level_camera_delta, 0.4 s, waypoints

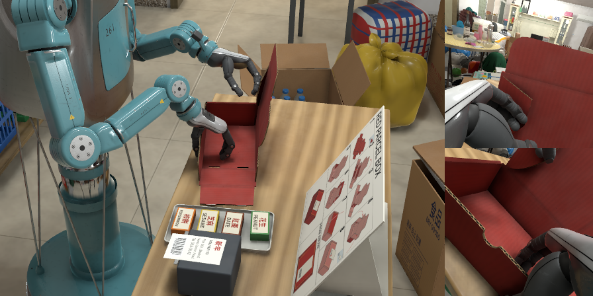R -32 1001 1485, -7 100 0, 100 6 6, 46, tips 15 16 125, 21 78 126, 4 78 125. L 63 871 1586, 31 57 -76, -93 0 -38, 26, tips 15 -26 125, 21 -68 126, 4 -67 125. Base. Camera 1020, 0 55 83, 100 0 0

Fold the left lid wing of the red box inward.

R498512498499500504507t500501500i500511500m501503501 L508501501500500500501t500499500i500499500m500500500
